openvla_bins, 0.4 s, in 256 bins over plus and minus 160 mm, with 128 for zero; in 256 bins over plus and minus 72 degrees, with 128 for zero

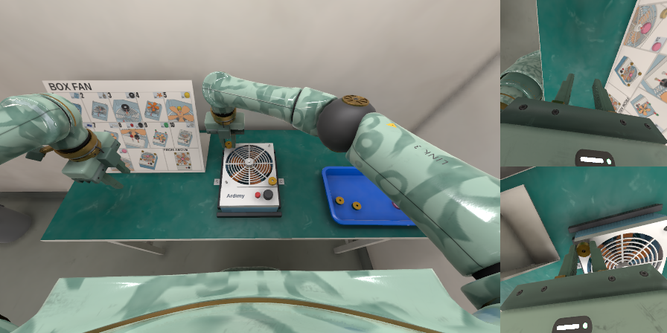R -73 -78 608, -1 52 85, 100 2 0, 23. L -348 29 479, 0 53 85, 4 -85 53, 36. Base. Camera 563, 0 -53 -85

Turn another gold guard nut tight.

128 127 128 127 174 202 1 128 128 128 128 128 128 83 128 128 128
